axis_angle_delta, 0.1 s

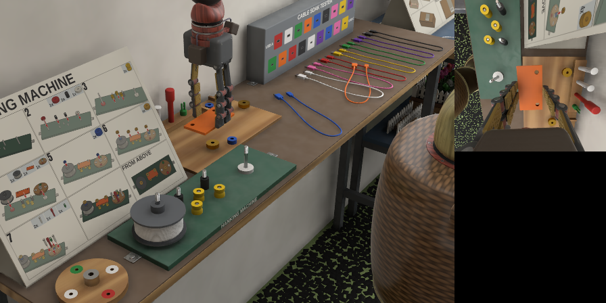R 567 104 115, 0 -1 -100, 100 0 0, 55. Base. Camera -178 1136 761, 48 -71 -51, -83 -56 0

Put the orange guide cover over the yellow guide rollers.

position: -3.6 4.4 0.5; rotation: 0.56 0.30 -0.77 0.9; gripper: 4.6
base: 0.0 0.0 0.0
